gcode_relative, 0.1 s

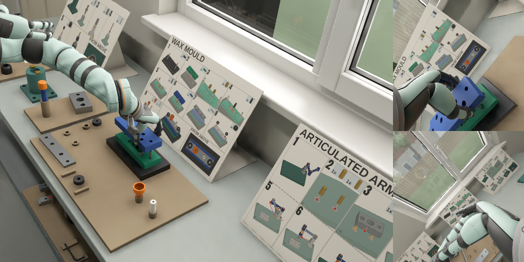R 352 100 502, 20 96 -17, 88 -26 -40, 81, tips 13 -10 103, 18 89 104, 3 90 105. L 616 181 109, -6 13 -99, -93 -37 1, 50, tips 13 -8 105, 17 -70 105, 3 -70 106. Camera 419 -736 827, 28 76 -59, 95 -29 9

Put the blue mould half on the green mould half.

T2 G91 G1 X0.0 Y0.0 Z0.0 A0.0 B0.0 C0.0 S35.1
